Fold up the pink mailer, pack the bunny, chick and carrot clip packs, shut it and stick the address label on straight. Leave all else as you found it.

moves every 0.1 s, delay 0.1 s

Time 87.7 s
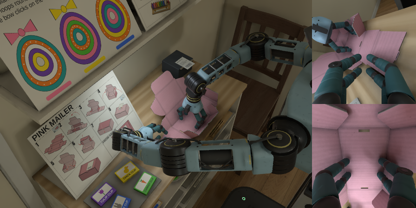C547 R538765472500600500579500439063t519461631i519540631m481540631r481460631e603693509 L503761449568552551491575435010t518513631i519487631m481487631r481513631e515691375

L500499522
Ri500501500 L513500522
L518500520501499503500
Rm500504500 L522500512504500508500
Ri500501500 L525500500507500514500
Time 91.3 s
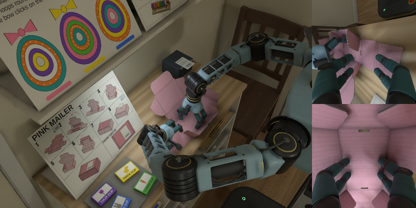C547 R538765472500600500579500439063t519461631i519539631m481540631r481460631e603693509 L517754442542571557452570448053t518535631i519466631m481466631r481534631e516676349

L499498496507517513500i500494500
L499499497508517513500t500508500i500492500m500492500r500508500
L499499498508517513500i500494500r500506500
L499499499508517513500t500508500i500491500m500491500r500508500
L499500499508517513500
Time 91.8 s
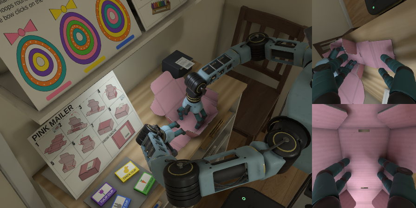C547 R538765472500600500579500439063t519461631i519539631m481540631r481461631e603693509 L516753439542573554430564469074t518546631i519456631m481456631r481545631e517677346

Rt500499500i500501500 L499500500508516512500t500507500i500491500m500491500r500509500
L499501500508516512500i500494500
Rm500499500 L499500500508517512500t500508500i500492500m500492500r500509500
L499500501509517513500r500506500
Rt499499499 L499501501509517513500t500508500i500492500m500492500r500508500
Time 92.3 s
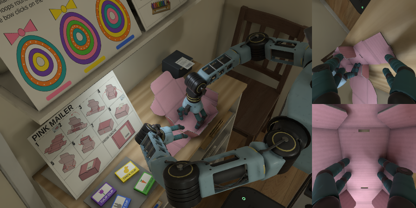C547 R538765472500600500579500439063t519461631i519539631m481540631r481461631e603693509 L515753439542574553415552495095t518556631i519445631m481445631r481555631e517678346

Ri500501500 L498501501509516513500
Rt500499500 L499501500508516513500t500507499i500492499m500492499r500508499
Rt501500500r500501500 L499501501508517513500
L500502501508517513500t501507497i500492497m500492497r500508497
Rt500501500 L500502502508517512500
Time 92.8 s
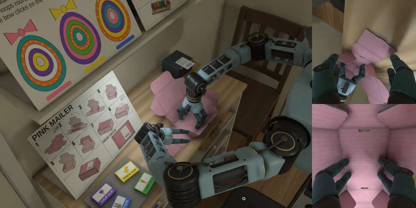C547 R538765472500600500579500439064t518459631i519540631m481540631r481461631e603693509 L514753439541575552409533523112t518567631i519434631m481434630r481567630e517679346

Rm500498500 L500503502508516513500t500508495i500492495m500492495r500508495
L500503502508516513500
L501505503508517513500t500508494i500492494m500491494r500508494
Rm500498501 L501507504508517513500
Rr500501500 L504511508506514511500t500508494i500491494m500491494r500509494
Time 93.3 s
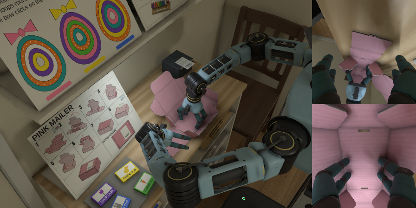C547 R538765472500600500579500439063t518460631i519539631m481540631r481461631e603693509 L514755440539576551413512548112t518577625i519424625m481424625r481576625e517681347

L508516511504509508500t500506497
Rm500497501 L512519515501505505500t500509495i500490494m500491494r500509494
L514520518499502503500i500493496m500493496r500507496
Ri500502501r500500501 L516518520498500502500t500508494i500491493m500490493r500510493e494502525
L517514522498500502500
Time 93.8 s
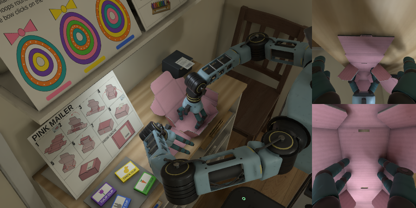C547 R538765472500600500579500439063t518460631i519539631m481540631r481461631e603693509 L517761445538578550420500561112t519589617i519412617m481413618r481586619e516684352

Rt500500501 L515509519i500495496m500495496
L509504512
L504501505
hold
Rt500500499i500502500m500497500
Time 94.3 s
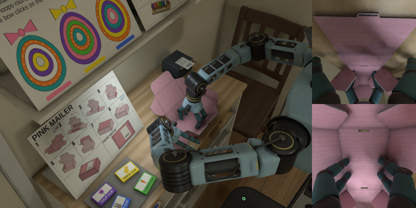C547 R538765472500600500579500439063t518460631i519539631m481540631r481461631e603693509 L522765451537580548420500561112t519593614i519407614m481406613r481593614e514684359

hold
Rt500504500i500497500m500494500r500504500 L501500501
Rt500509499i500486498m500485498r500514498 L502501503
Rt500515498i500476496m500476496r500524496 L503501506
Rt500521495i500465491m500465491r500535491 L504501509
Rt500520495i500469490m500469490r500531490 L505501510
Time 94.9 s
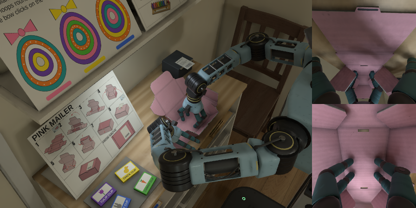C547 R538765472500600500579500439036t518473629i519525629m481526629r481474630e603693509 L522766452537580548420500561112t519593614i519406613m481406613r481593614e514684360

Rt500496503i500509503m500508503r500492503 L506500509
Rt500492505i500515506m500514506r500485506 L507499507t500498502i500502502m500502502r500499501
Rt500488506i500516506r500485506 L505498504501500500500t500496504i500507506m500507506r500493506
Rt500494503i500505503m500505503r500495503 L503498502502500499500t500495504i500505504m500505504r500495504
Rt500505499i500489498m500490498r500512497 L500497501503500498500t500497502i500504503m500504503r500496503
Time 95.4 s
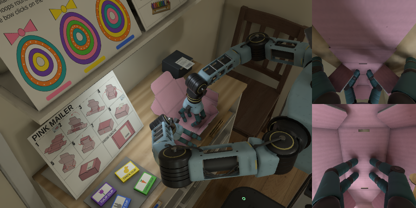C547 R538765472499600501579501439025t518479630i519520630m481520630r481479630e603693509 L524765455537579549420500561112t519591616i519410616m481409616r481590617e514684363

Rt500515494i500475490m500476491r500525490 L500497500503500497500t500492504i500509505m500509505r500496502
Rt500522490i500466483m500467483r500533483 L500496500503500498500t500497501i500503501m500504502
Rt500519492i500474486m500475486r500525486 L500496499503500498500t500492505i500508505m500509505r500491505
Rt500513495i500484491m500480489r500520489 L502495499504500497500t500499501i500502501m500503502r500498502
L503496500505500496500t500494504i500510506m500510507r500491506
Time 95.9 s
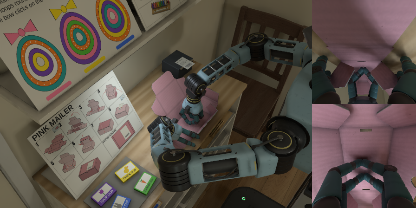C547 R538766472500600501579501439000t518491626i519501624m481505625r481495625e603693509 L524764455539576552421500561112t519582622i519418621m481417621r481583621e514685361

Rt500496505i500508507m500506505r500494505 L503496501506500496500t500489506i500519509m500520510r500481510
Rm500505505r500495505 L503496501506500496500t500487506i500522509m500522510r500478510
Rt500497504i500505505m500503504r500497504 L502496501505500496500t500487505i500523508m500525509r500475509
Rt500500502i500500502m500501502r500500502 L502497501i500514505m500518506r500483506
Rt500502502i500499502m500499502r500501502 L501497502502499498500t500504499i500491498m500498500r500503499
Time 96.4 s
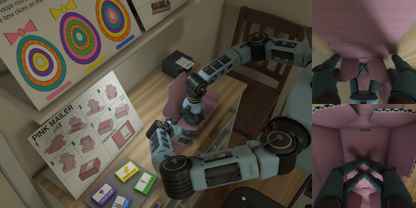C547 R538765472500600501579501439000t519491630i519506630m481507629r481493630e603693509 L525762455544569557421500561110t519567629i519441632m481435630r481564631e515688357

Rt500503501i500498501m500498501r500502501 L501498502502499498500t500491502i500501499m500501501r500501500
Rt500504501m500497501r500503501 Lt500488503i500507501m500511503r500490502
Rt500507496i500489495m500490495r500510495 L501500501t500479505i500525503m500528505r500473505
Rt500516492i500476487m500477487r500523487 Lt500475503i500537501m500542503r500459503
Rt500523486i500467477m500467477r500532477 Lt500477501i500536498m500544501r500459500
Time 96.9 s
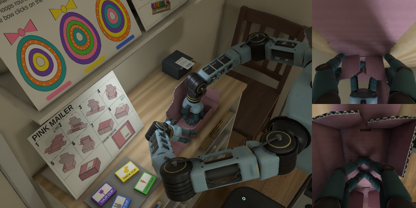C547 R538765472500600501579501439000t519494631i519505631m481506630r481495631e603693509 L525761455545567559420500561084t519550633i519450634m481441632r481556633e516690356

Lt500487500i500528499m500536501r500466501
Lt500486500i500530499m500537501r500465500
Lt500484500i500532498m500540500r500463500
Li500533498r500462500
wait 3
R503491499
R505477497499499500500
R507463495
R510457494500499501500
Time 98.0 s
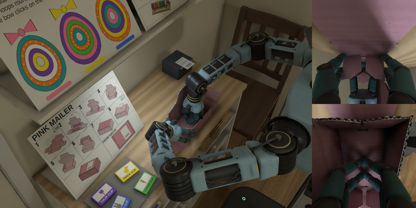C547 R539763472500600501579501438000t519495630i519504630m481505630r481495630e604692510 L525761455545567559420500561079t518547633i519452634m481443632r481555633e516690356

R509463497501501502500
R505477500501501502500
hold
hold
Rt500517490i500474483m500474483r500526483
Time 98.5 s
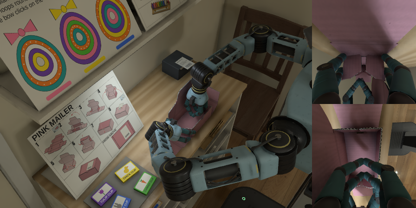C547 R541750471497600501579503438000t519495630i519504630m481505630r481495630e605686513 L525761455545567559420500560079t519547633i519452634m481443633r481555633e516689356

Rt500511494i500483490m500483490r500517490 L501499500
Rt500504498i500492496m500493496r500508496
Rt500500499i500498499m500499499r500502499
Ri500499498
Rt500501499r500502498
R502497501500500501500
R502488504502502505500 L502500500
R501479508503504509500 L503501500
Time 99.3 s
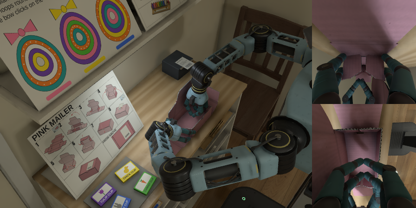C547 R541749471497600501579503438000t519492630i519506630m481507630r481493630e605686513 L525761455545567559420500560079t519547633i519452634m481443633r481555633e516689356

R496472513506507515500t500496501i500505502m500504501r500495501
R492470517507508519500t500500501i500501501m500500501r500499501
R488470520509509522500
R486473521508509521500
R483482520506506514500t500500499i500501500m500500499r500499500
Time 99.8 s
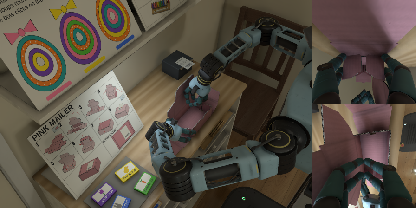C547 R537738477474596512568528432000t519492631i519508631m481508631r481492631e611681518 L525761455545567559420500560079t519547633i519452634m481443633r481555633e516689356

R481491519t500508495i500487493m500486492r500513493
R479497518501501502500t500517491i500475485m500475484r500524485
R480499516t500519489i500471480m500471480r500528480
R487499511t500512494i500481488m500480488r500519488
R499499503499501500500t500505497i500490494m500489494r500509494 L501500500500501501500
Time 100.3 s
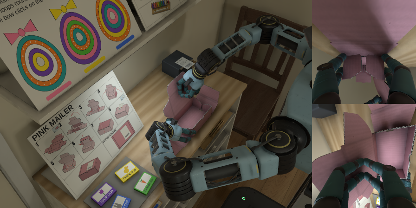C547 R529734485466593517563536431000t519495629i519505629m481505629r481496629e611679519 L525761455545567560420500560079t519547633i519452634m481443633r481556633e516689356

R517499492497504498500t500498500i500500499m500499499r500499500
R531499484494507495500i500501500m500500499r500498500
R537498486490513490500t500499500i500501500
R535496491486517486500i500499499m500498499r500501499
R531496497483520484500t500509496i500486492m500485492r500514492
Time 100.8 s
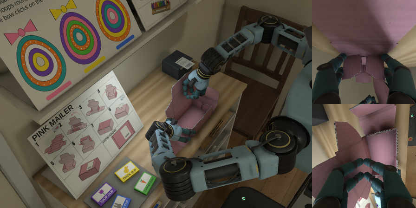C547 R537734482473595513558526423000t519492629i519507629m481507629r481492629e613680520 L525761455545567559420500560079t519547633i519452634m481443633r481556633e516689356

R528496501483522485500t500511494i500483490m500483490r500517490
R527497504484524488500t500504497i500492495m500492495r500508495
R525496507486527490500t500491501i500508501m500508501r500493501
R524496509488528493500t500486503i500516503m500516503r500485503
R522497511489529496500t500484503i500519504m500519503r500482503e523501512
